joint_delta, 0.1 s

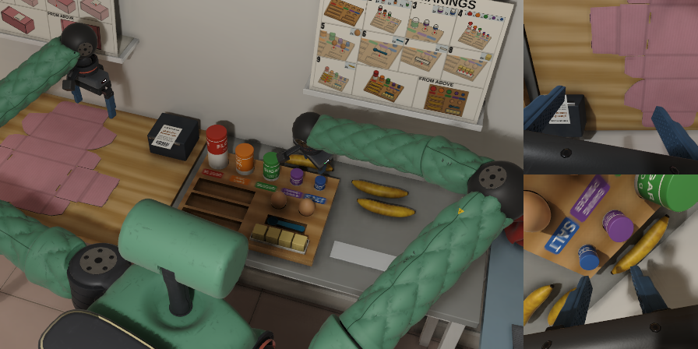R joints 123 23 -114 114 90 -63 111, 714 59 121, 38 8 -92, 33 92 21, 50. L joints 83 95 -53 118 105 -115 27, 480 617 243, 0 0 -100, 0 100 0, 110. Torso joints 461. Camera -393 -442 1359, 58 35 -73, 52 -85 1

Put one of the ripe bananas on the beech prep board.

R492489497479491510611500 L500500500500500499500500
